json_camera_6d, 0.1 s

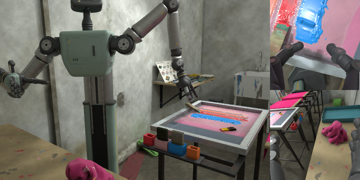R -456 -17 959, 89 24 -38, -44 26 -86, 126, tips 0 -75 145, 23 74 147, 0 74 147, -23 74 147. L 344 61 1309, 35 93 -10, -38 4 -92, 41, tips 0 30 145, 23 -99 132, 0 -29 147, -23 -98 133. Base. Camera 1327, -2 -98 -20
{"right": {"position": [-0.456, -0.017, 0.959], "rotation": [0.104, -0.935, -0.339, -0.436, 0.264, -0.861], "gripper": 0.126, "thumb": [0.000, -0.075, 0.145], "index": [0.023, 0.074, 0.147], "middle": [0.000, 0.074, 0.147], "ring": [-0.023, 0.074, 0.147]}, "left": {"position": [0.344, 0.061, 1.309], "rotation": [0.857, -0.357, -0.372, -0.383, 0.042, -0.923], "gripper": 0.041, "thumb": [0.000, 0.030, 0.145], "index": [0.023, -0.099, 0.132], "middle": [0.000, -0.029, 0.147], "ring": [-0.023, -0.098, 0.133]}, "base": [0.000, 0.000, 0.000]}

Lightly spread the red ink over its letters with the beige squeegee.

{"right": {"position": [-0.456, -0.017, 0.959], "rotation": [0.104, -0.935, -0.339, -0.436, 0.263, -0.861], "gripper": 0.126, "thumb": [0.000, -0.075, 0.145], "index": [0.023, 0.074, 0.147], "middle": [0.000, 0.074, 0.147], "ring": [-0.023, 0.074, 0.147]}, "left": {"position": [0.339, 0.056, 1.363], "rotation": [0.786, -0.359, -0.503, -0.497, 0.116, -0.860], "gripper": 0.042, "thumb": [0.000, 0.030, 0.145], "index": [0.023, -0.103, 0.129], "middle": [0.000, -0.029, 0.147], "ring": [-0.023, -0.103, 0.128]}, "base": [0.000, 0.000, 0.000]}
